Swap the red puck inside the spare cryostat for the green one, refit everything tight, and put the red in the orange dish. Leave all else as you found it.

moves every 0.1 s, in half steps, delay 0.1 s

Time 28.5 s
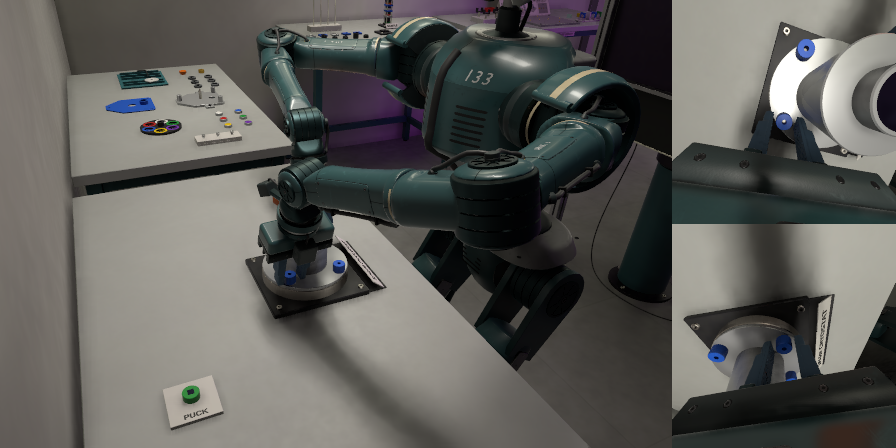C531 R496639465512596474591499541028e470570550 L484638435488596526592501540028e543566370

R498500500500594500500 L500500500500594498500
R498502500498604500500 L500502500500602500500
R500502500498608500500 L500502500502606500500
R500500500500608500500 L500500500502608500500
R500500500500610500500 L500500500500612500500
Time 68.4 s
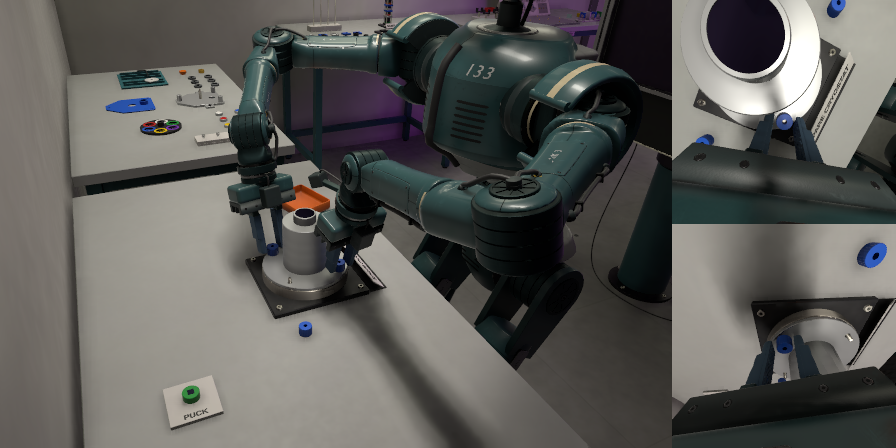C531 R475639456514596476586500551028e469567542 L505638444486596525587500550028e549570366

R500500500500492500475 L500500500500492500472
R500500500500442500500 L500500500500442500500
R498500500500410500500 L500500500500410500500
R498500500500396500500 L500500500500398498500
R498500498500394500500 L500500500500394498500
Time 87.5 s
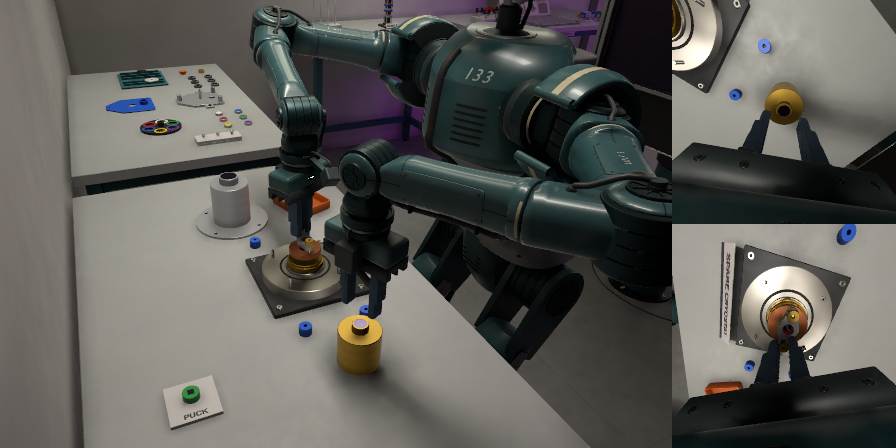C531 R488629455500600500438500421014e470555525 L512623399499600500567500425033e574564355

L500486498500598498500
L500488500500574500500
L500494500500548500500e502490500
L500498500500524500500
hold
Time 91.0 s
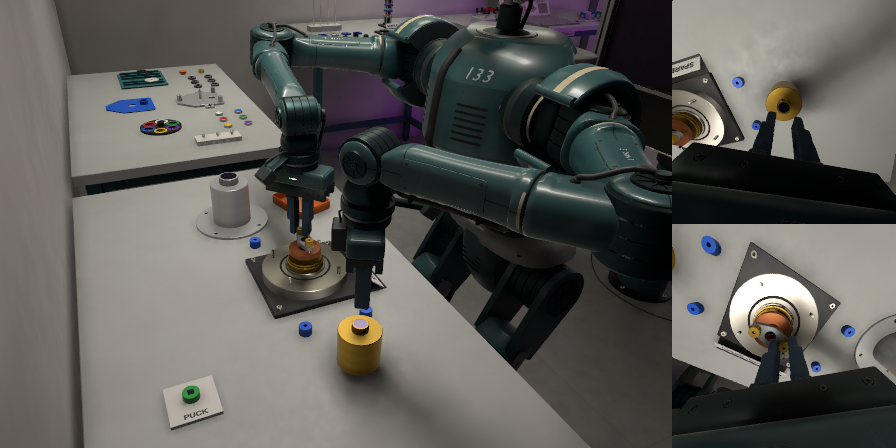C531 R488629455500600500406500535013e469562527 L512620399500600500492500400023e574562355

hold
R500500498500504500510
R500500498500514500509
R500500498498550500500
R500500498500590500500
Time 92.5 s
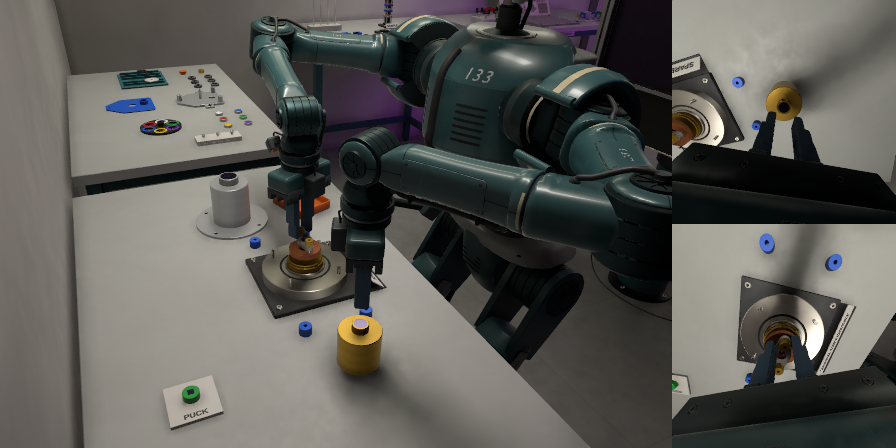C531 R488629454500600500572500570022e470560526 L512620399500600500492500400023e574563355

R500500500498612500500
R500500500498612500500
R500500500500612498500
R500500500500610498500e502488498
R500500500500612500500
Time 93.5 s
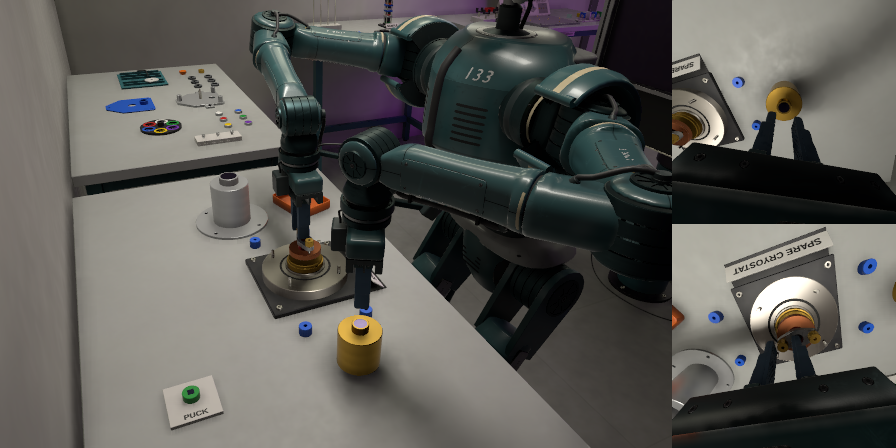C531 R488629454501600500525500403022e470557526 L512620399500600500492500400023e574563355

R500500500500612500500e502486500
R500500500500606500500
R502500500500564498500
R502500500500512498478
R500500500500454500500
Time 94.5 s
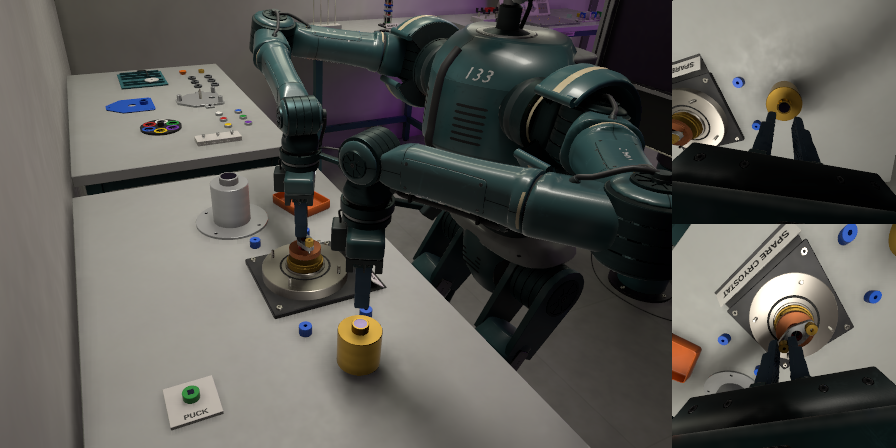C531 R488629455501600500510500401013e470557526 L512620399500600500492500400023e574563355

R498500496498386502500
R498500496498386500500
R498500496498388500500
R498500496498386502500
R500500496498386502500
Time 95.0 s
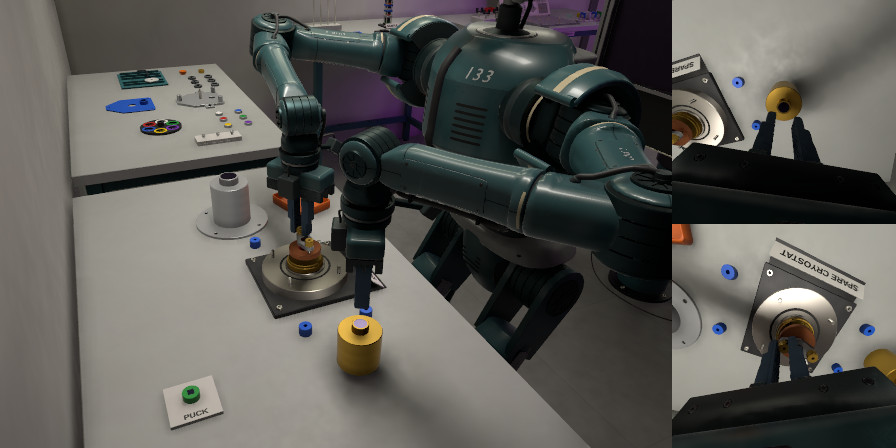C531 R488629455500600501595500468013e470559526 L512620399500600500492500400023e574563355

R499500494498388500500
R499500494498388500500e500500500
R499500494498386500500 L500500500
R500500496498386500500
R502500496498386500500
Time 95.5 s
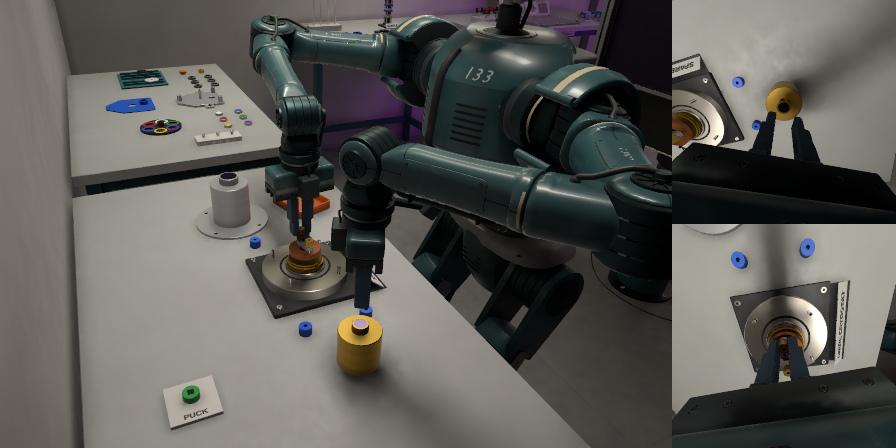C531 R488629455500600501582499557013e470559526 L512620399500600500492500400023e574563355

R502500496498386500500
R502500496498386500500
R502500496500386500500e500502498
R502500498500386500500
R502500498498386500500
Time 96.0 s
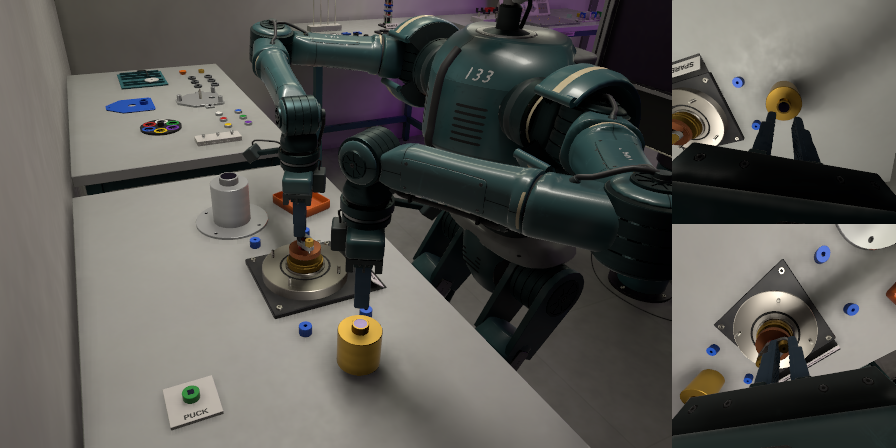C531 R488629455500600500492500600013e469561526 L512620399500600500492500400023e574563355

R502500498498386500500
R502500498500388500500
R502500498500394500500e500496500
R502500500500434500500
R500500500500476500500
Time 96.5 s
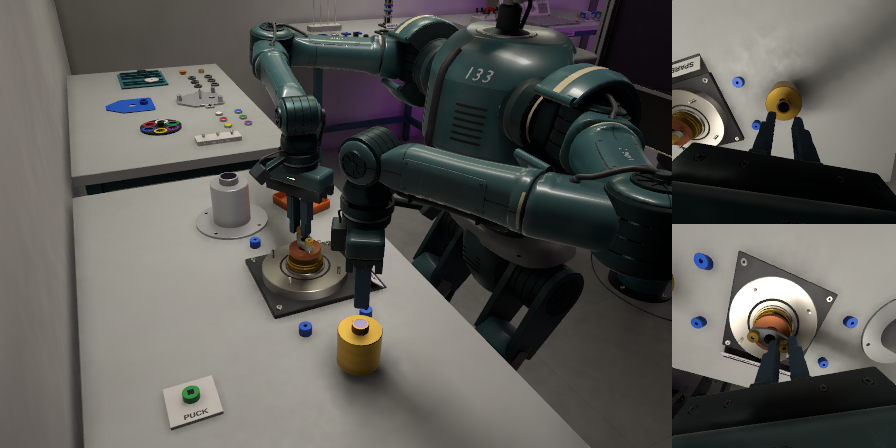C531 R488629454500600500410500544013e469562526 L512620399500600500492500400023e574563355

hold
hold
R500500500500504500510
R500500500500512500509
R500500500500550500500
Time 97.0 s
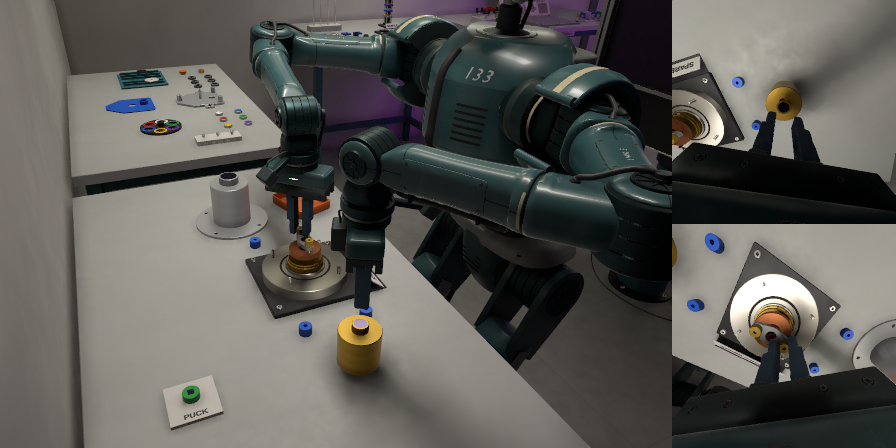C531 R488629454501600500407500536019e469562526 L512620398500600500492500400023e574563355

R500500500500588500500
R500500500500606500500
R500500500500610500500
R500500500500612500500
R500500500500612500500e500492502
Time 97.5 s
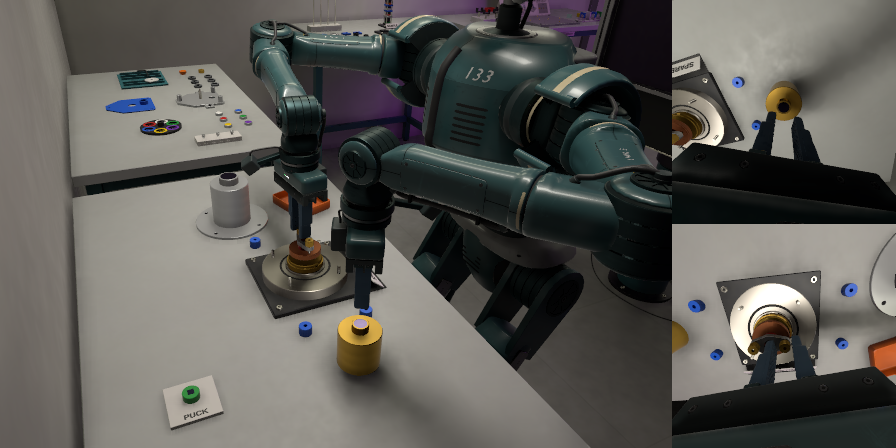C531 R488629454500600500466500594022e469562526 L512620398500600500492500400023e574563355

R500500500500614498500
R500500500500614498500
R500500500500612500500
R500500500500610500500
R500498500500610500500e502488498
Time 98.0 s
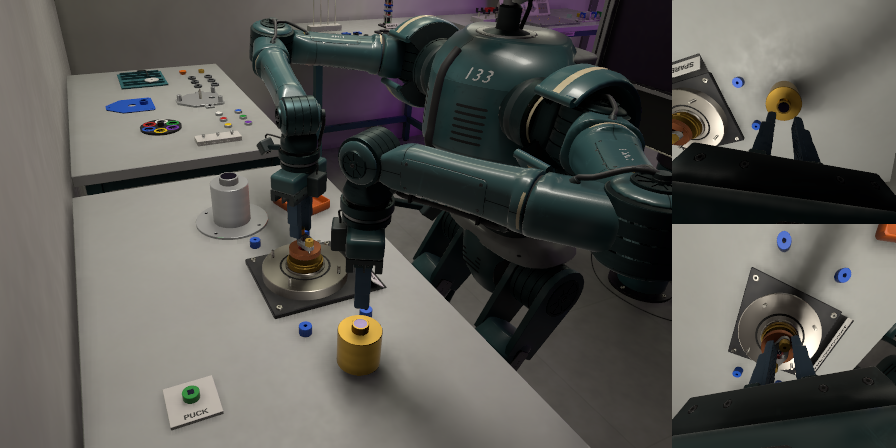C531 R488629454500600500556500583022e469561526 L512620398500600500492500400023e574563355

R500500500500612500500
R500500500500612500500
R500500500500612500500
R500500500500612500500
R500500500498612500500
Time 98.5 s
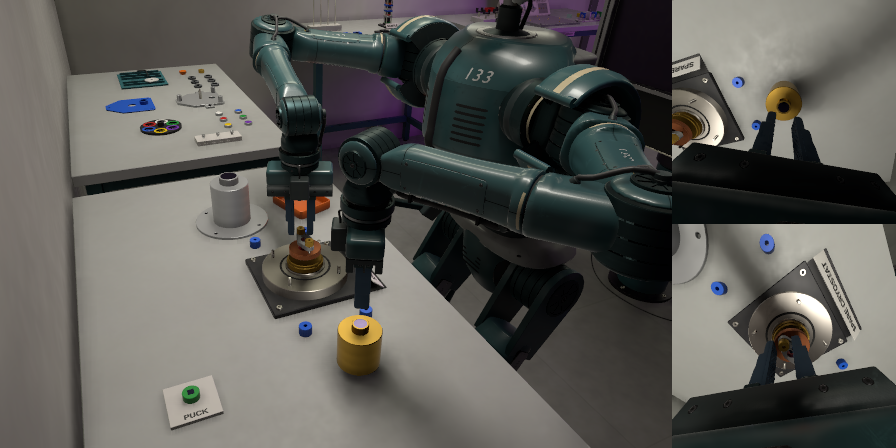C531 R488629454500600500599500483022e470559526 L512620398500600500492500400023e574563355

R500500500498612500500e502490498
R500500500500614498500
R500500500500614498500
R500500500500612498500
R500500500500610500500
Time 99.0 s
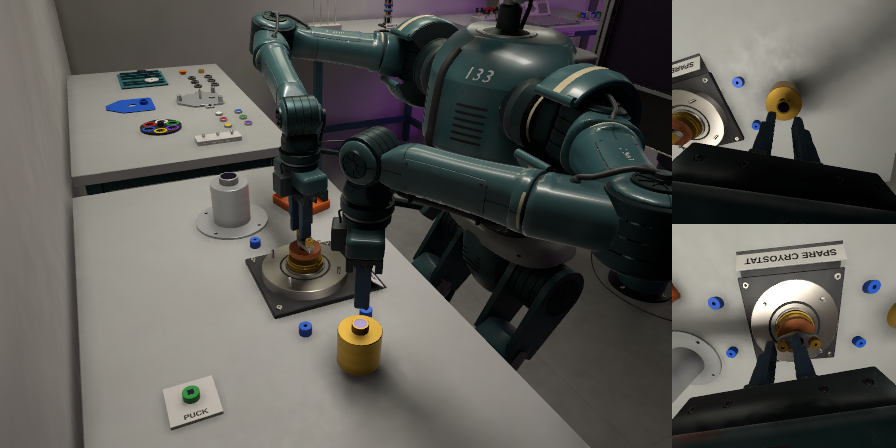C531 R488629454500600500544500410022e470557526 L512620398500600500492500400023e574563355

R500500500500612500500e503486494
R500500500500614500500
R500500500500604498500
R500500500500562498500
R500500500500514500478
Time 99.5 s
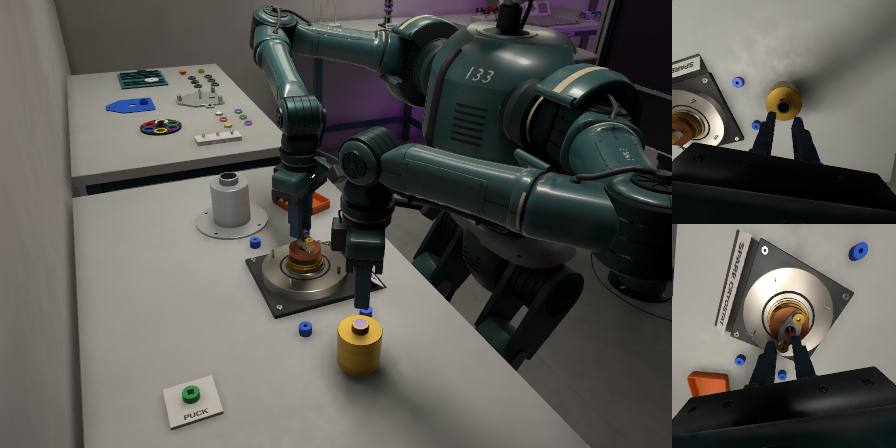C531 R488629454500600500442500418022e470555525 L512620398500600500492500400023e574563355

R500500500500456500500
R500500500500410500500
R498500498500390502500
R498500498500388502500
R498500498500388500500e500500500
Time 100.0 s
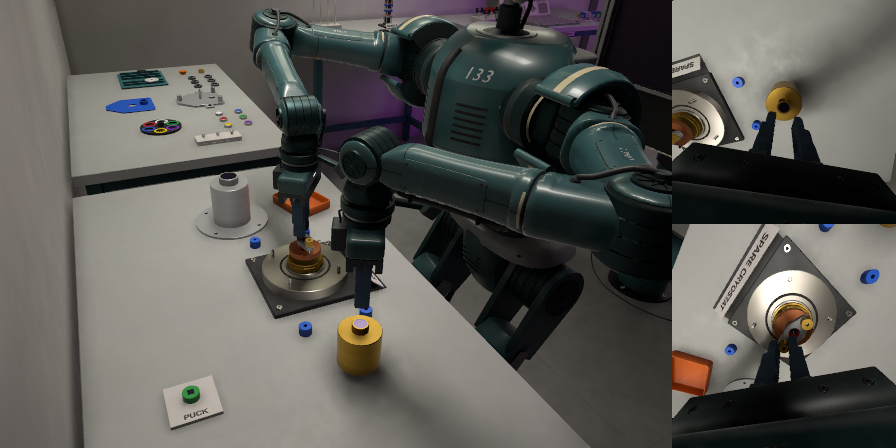C531 R488629455500600500489500401014e470556526 L512620399500600500492500400023e574563355

R498500498498386500500
R498500496498386502500
R498500496498386502500
R498500496498388500500
R500500496498388500500
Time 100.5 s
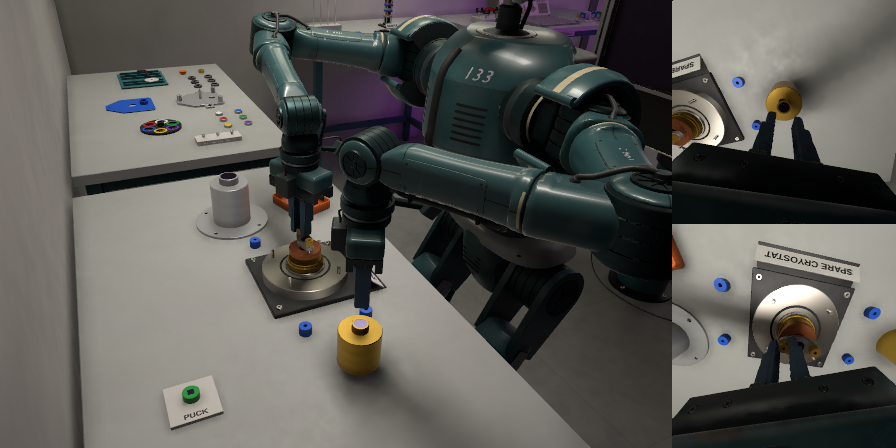C531 R488629455500600501581500441013e470558526 L512620399500600500492500400023e574563355

R500500496498386500500
R500498496498386500500e500502500
R500500496498388500500
R500500496498386502500
R500500496498388500500
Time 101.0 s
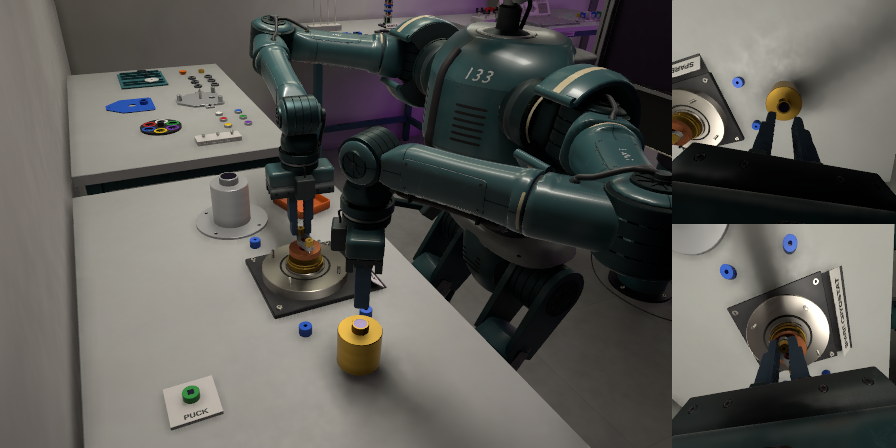C531 R488629455500600501592499540013e470559526 L512620399500600500492500400023e574563355

R500498496498386500500
R502498496498386500500e500500500
R502498496500386500500
R502498496500386500500
R502498498498388500500
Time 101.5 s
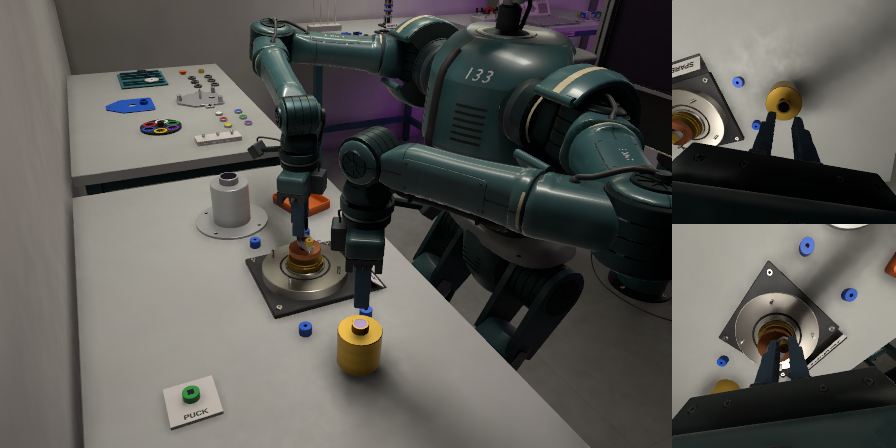C531 R488629455500600501512499599013e469561526 L512620399500600500492500400023e574563355

R502498498498388500500
R502500498498386500500
R500500498500388500500e500498500
R500498498500396502500
R500498498500434500500
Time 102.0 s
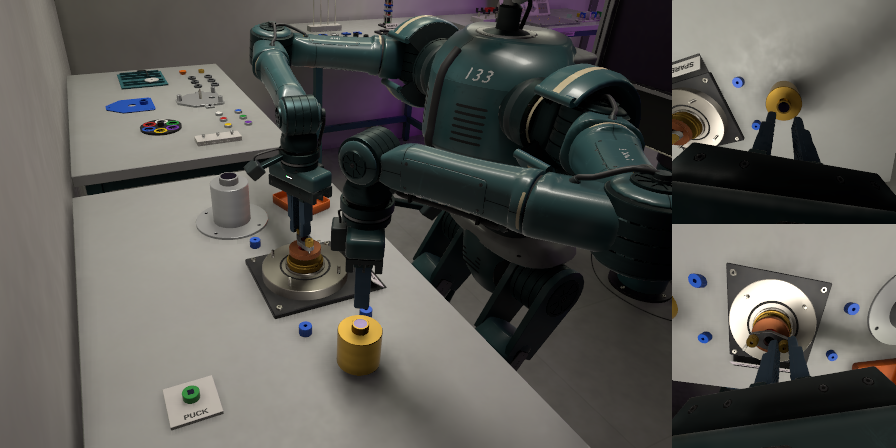C531 R488629454500600500415500552013e469562526 L512620399500600500492500400023e574563355

R500500498498476500500
hold
hold
R500500500500502500510
R500500500500512500509
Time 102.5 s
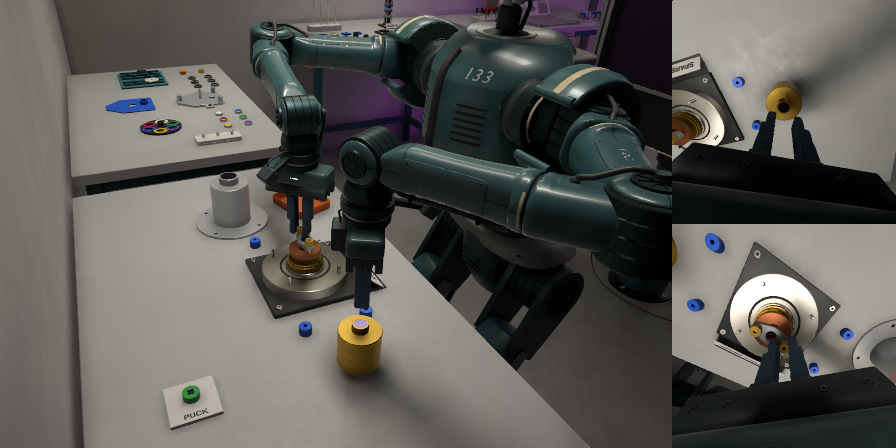C531 R488629454500600500406500534013e469562527 L512620399500600500492500400023e574563355

R500500500500548500500
R500500502500586500500
R500500502500604500500
R500500500500606498500
R500500500500606498500e500492502
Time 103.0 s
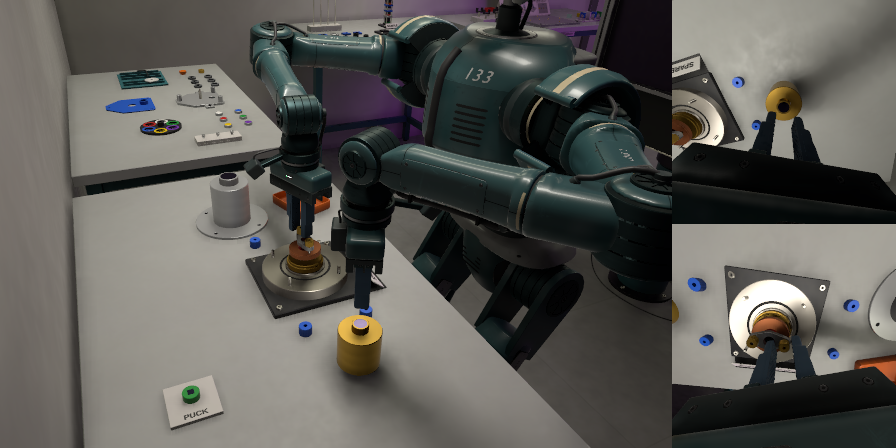C531 R488629455500600500445500583022e469562527 L512620398500600500492500400023e574563355

R500500500500608500500
R500500500500608500500
R500500500500608500500
R500500500500606498500
R500500500500606498500e502488498
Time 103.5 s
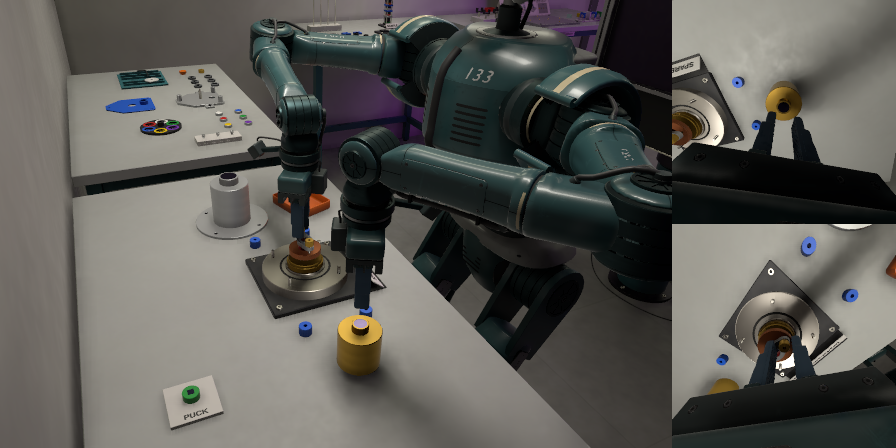C531 R488629455500600500531500595022e469561526 L512620398500600500492500400023e574563355

R500500500500606500500
R500498500500608500500
R500500500500606500500
R500500500500606500500
R500500500500608500500
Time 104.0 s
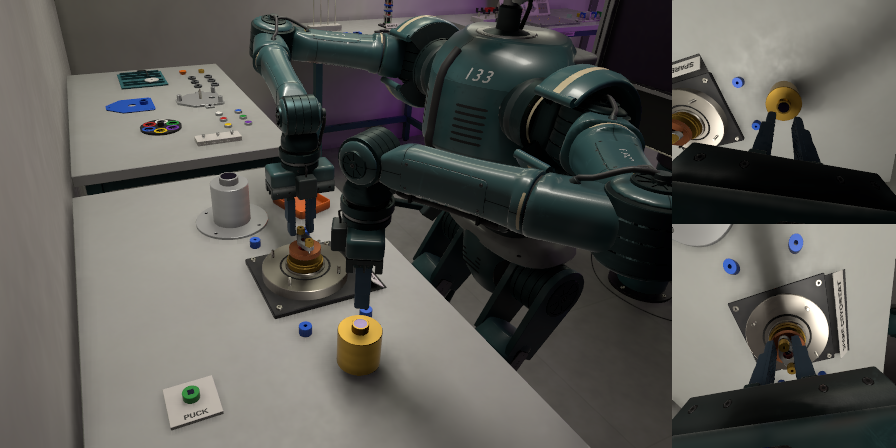C531 R488629455500600500596500527022e470559526 L512620398500600500492500400023e574563355

R500500500500608500500
R500500500500608498500
R500500500500606498500
R500500500500606500500
R500500500500608500500e502486498
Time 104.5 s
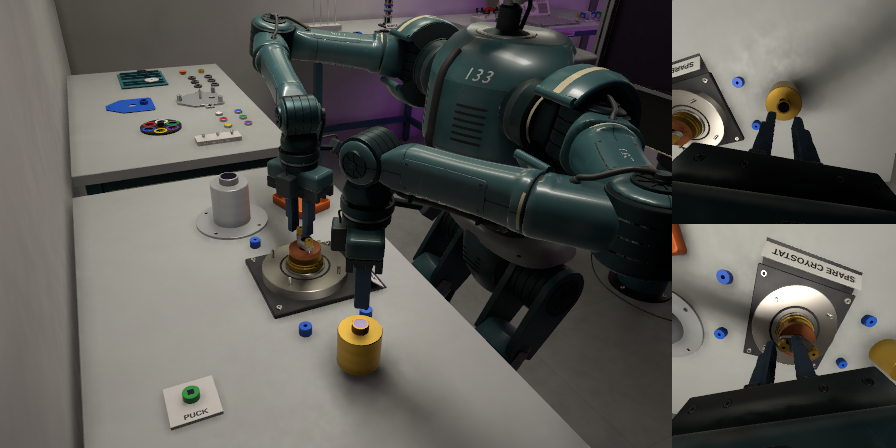C531 R488629455501600500575499433022e470558526 L512620398500600500492500400023e574563355

R502500500500608500500
R500500500500598500500
R500500500500560500500
R500500500500512500478
R500500500500456500500
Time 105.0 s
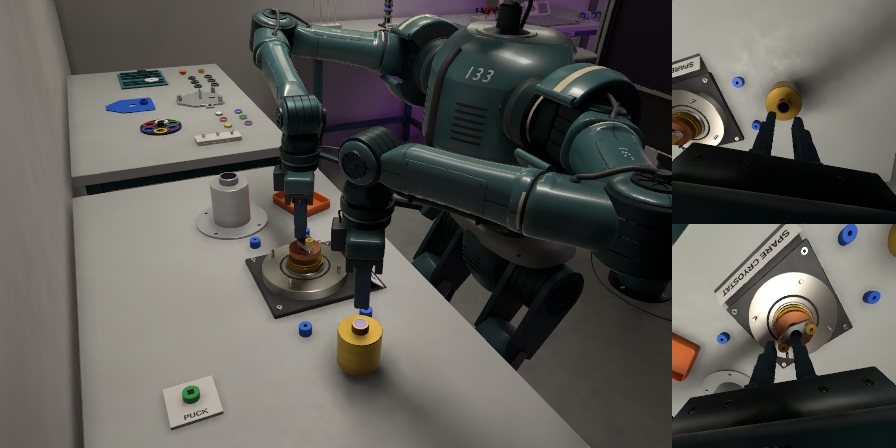C531 R488629455500600500498500400022e470556526 L512620398500600500492500400023e574562355

R500500500500414500500
R500500498500396500500
R500500498500394500500
R500500498500394500500e500500500
R500500498498394500500
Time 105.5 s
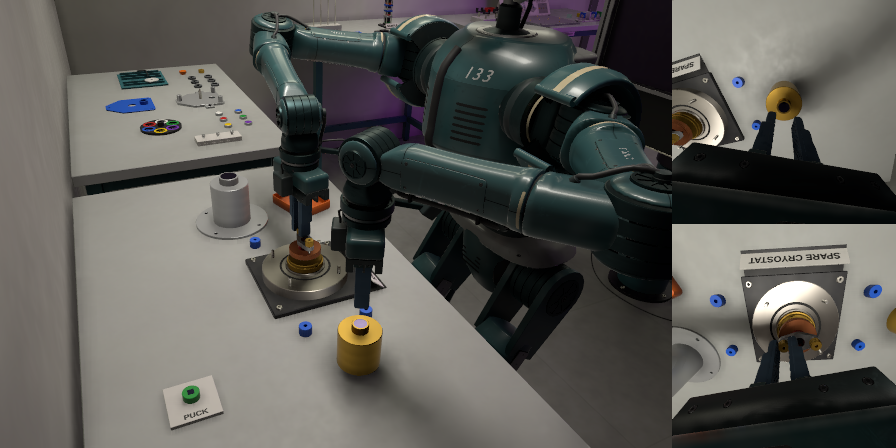C531 R488629455500600500565500424014e470558526 L512620399500600500492500400023e574562355

R500500498498394500500
R500500498498394500500
R500500498500394502500
R500500498500392502500
R500500498500392500500
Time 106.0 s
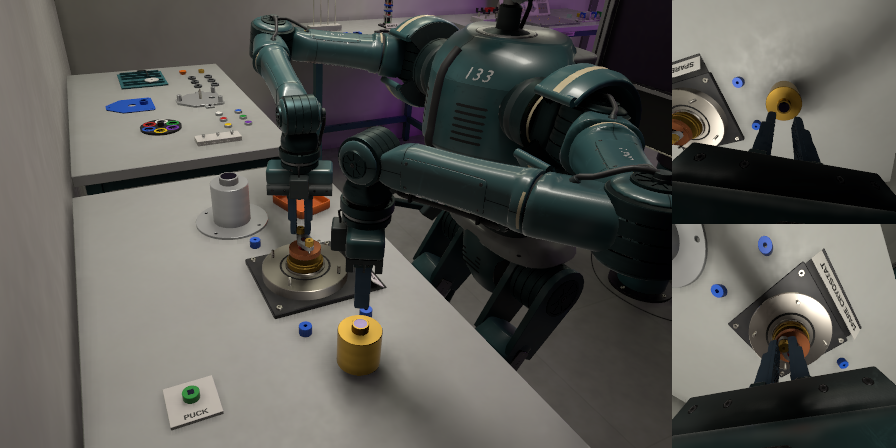C531 R488629455500600500599500512014e469559526 L512620399500600500492500400023e574563355

R500500498498394500500e500500502
R500500498498392500500
R500500498500392500500
R500500498500394500500
R500500498500392500500
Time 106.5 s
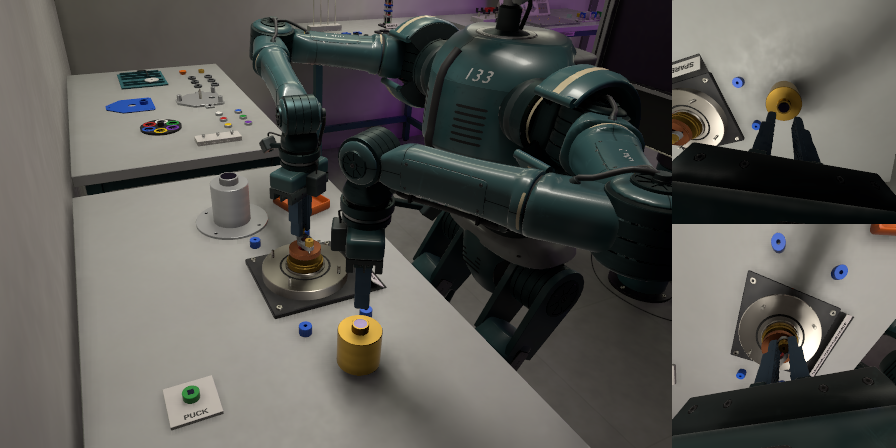C531 R488628455500600500535500594013e469561526 L512620399500600500492500400023e574563355

R500500500498394500500
R500500500498394502500e500496502
R500498500500392502500
R500496500500392502500
R500496500500394500500
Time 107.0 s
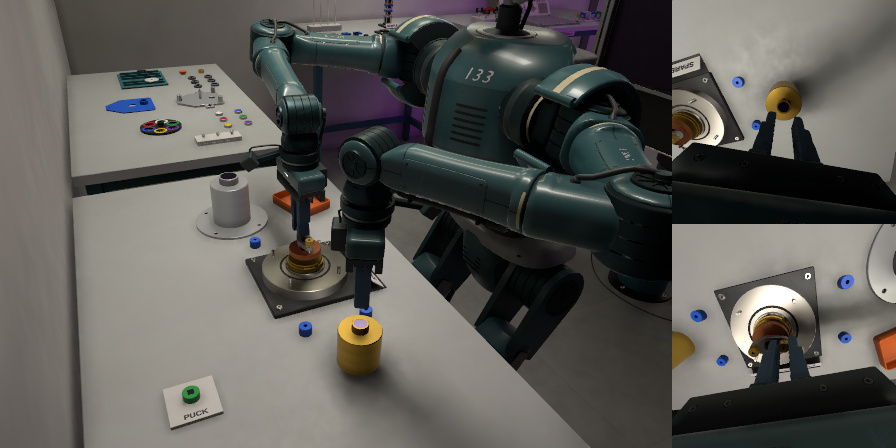C531 R488628455500600500448500586013e469561527 L512620398500600500492500400023e574563355

R500494500500400500500
R502496500500436500500
hold
hold
hold
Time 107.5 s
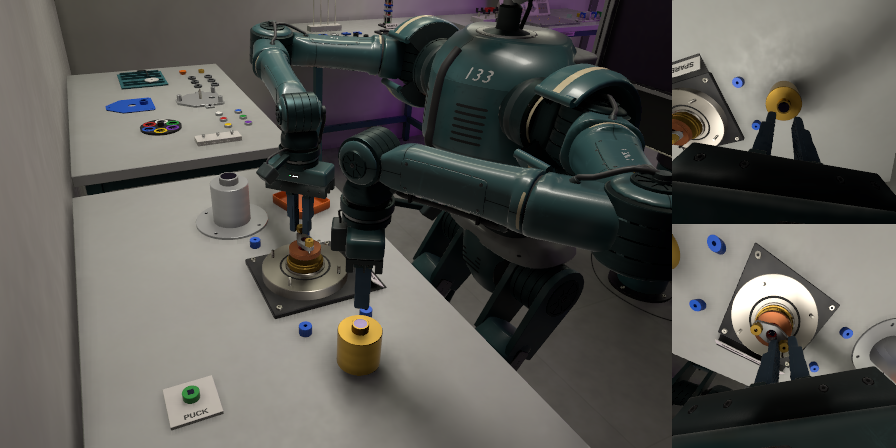C531 R488628454501600500406501535013e469562527 L512620398500600500492500400023e574563355

R500494500
R496486502
R482476506500504500500
R467474511500510500500
R443484517500518500500
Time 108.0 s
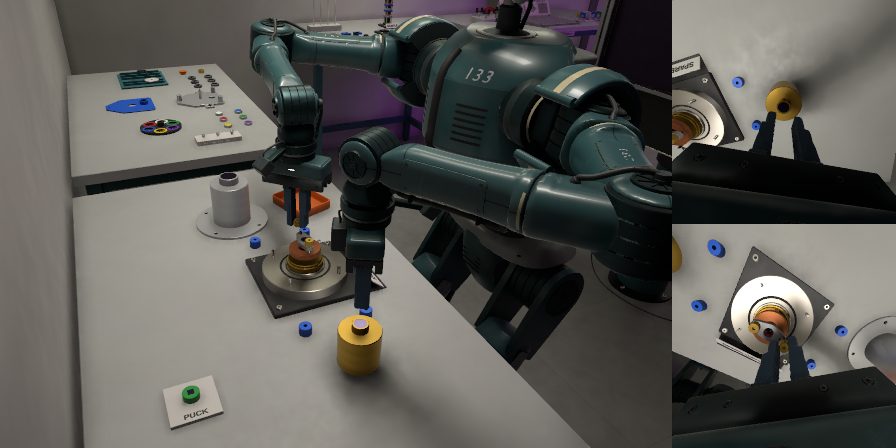C531 R486624455501600500407501537013e469561528 L512620398500600500492500400023e574563355

R426504521500524500500 L498500502
R416528524500528500500 L493498515500502500500
R414544524500530500500e498518524 L487498531500506500500
R414552526500530500500 L475496556500512500500
R416556526500528502500 L463494580500516500500
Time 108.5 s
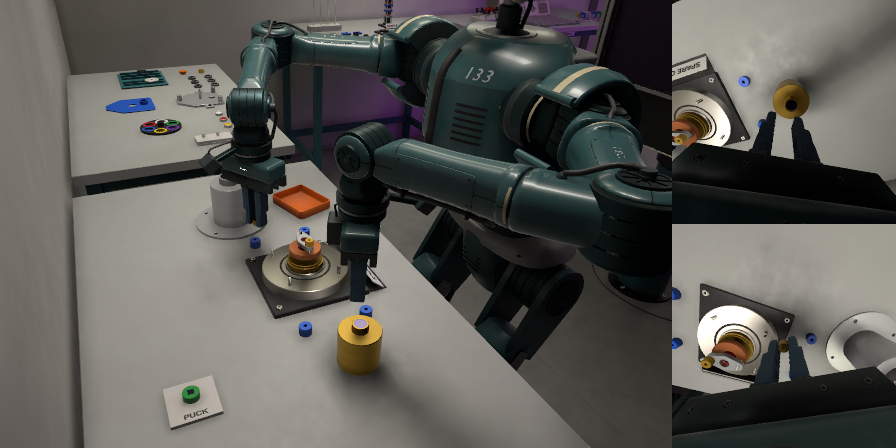C531 R465629461501600500418501558013e469563535 L510619403500600500489500401023e571562356

R418558523500528502500 L456492594500518500500
R424554521500526500500 L457492600500520500500
R439552517500522500500 L455492602500520500500
R457550512500516502500 L455490600500520500500
R474542506500510502500 L458492592502518500500
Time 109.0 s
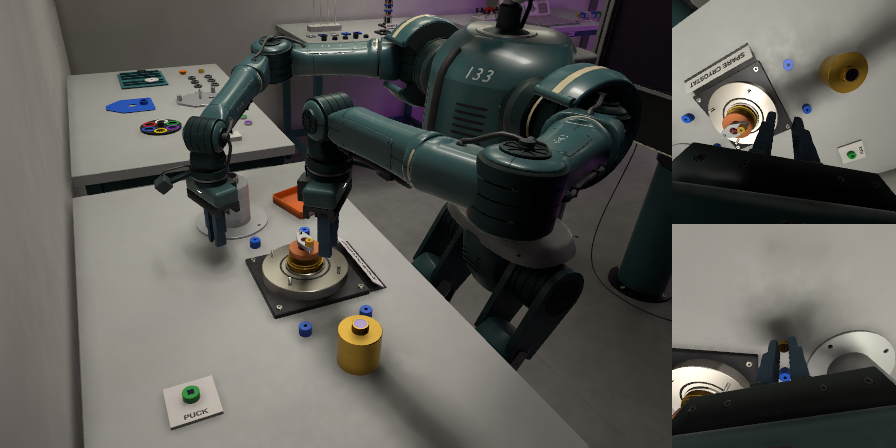C531 R446644467501600500434500575013e469571537 L499617429500600499472499404023e547561367

R490532501 L465494579502516502500
R498520500 L477494556500512502500
R500510500 L487496531
R500504500 L493498513502502500500
hold
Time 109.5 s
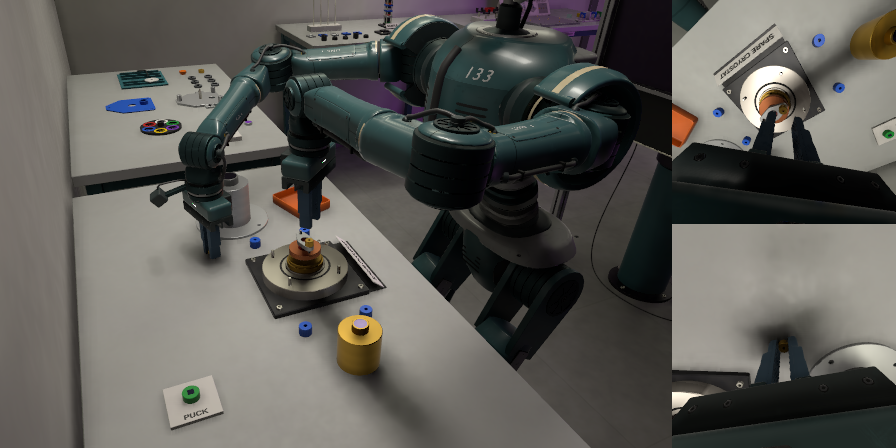C531 R443651468500600500436500577013e469575535 L492616445500600500462500408023e532560381

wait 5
R500500500
hold
hold
hold
R500500500500500500510 L500514500
R500500500500502500508 L500530500
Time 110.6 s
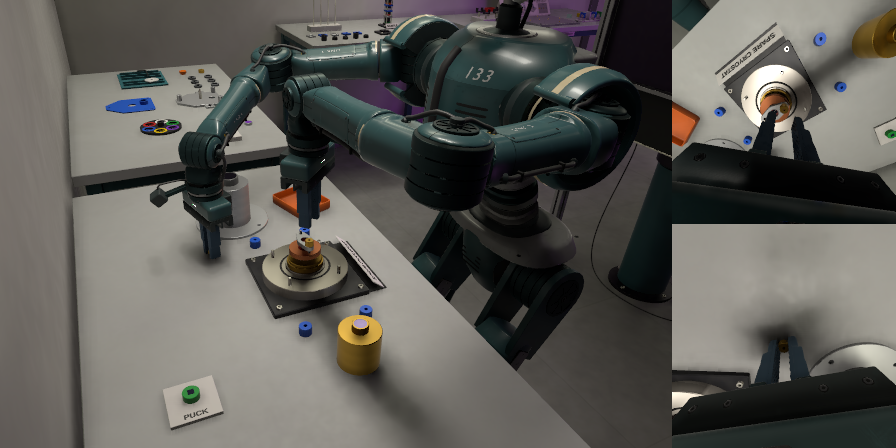C531 R443651468500600500436500577013e469575535 L492616445500600500461500408023e532560381

R500494500500506500500 L500546500
R500486500500514500500 L500550500
R500474500500536500500 L500538500
R500466500500558498515 L500522500498500502477
R502460500500578498500 L500510500
